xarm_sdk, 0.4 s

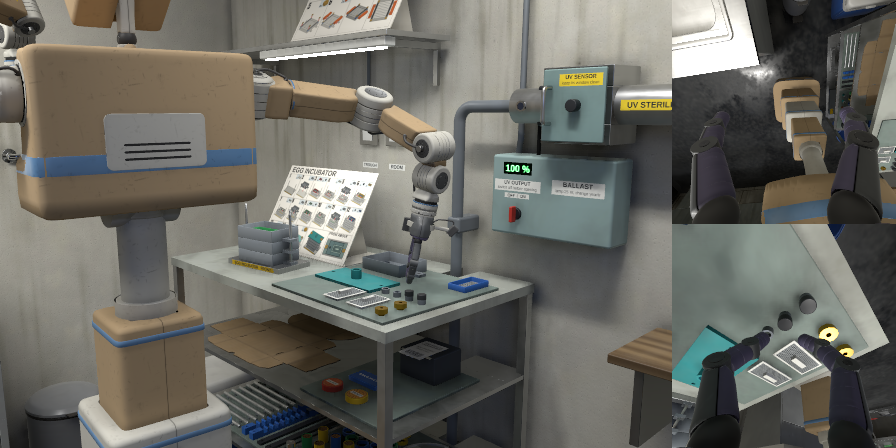R -173 -571 70, 13 15 -98, -75 66 0, 33, tips 0 -25 146, 0 24 146. L 430 124 398, 0 0 -100, -1 -100 0, 126, tips 0 75 146, 0 -74 147. Base. Camera -1263 429 458, 80 -58 -18, -59 -81 -1
right.set_servo_cartesian([-173.3, -570.8, 69.9, -180.0, 11.3, -131.3])
right.set_gripper_position(221)
right.move_thumb(0.0, -25.1, 146.0)
right.move_index(0.0, 24.2, 146.3)
left.set_servo_cartesian([430.4, 123.8, 398.1, 179.8, -0.2, -0.6])
left.set_gripper_position(850)
left.move_thumb(0.0, 74.5, 146.0)
left.move_index(0.0, -74.1, 146.5)
base.move(0.0, 0.0, 0.0)

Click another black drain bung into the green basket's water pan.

right.set_servo_cartesian([-173.3, -571.4, 56.0, -180.1, 11.1, -130.8])
right.set_gripper_position(224)
right.move_thumb(0.0, -25.4, 145.6)
right.move_index(0.0, 24.5, 146.4)
left.set_servo_cartesian([430.6, 123.9, 397.8, 179.8, -0.3, -0.6])
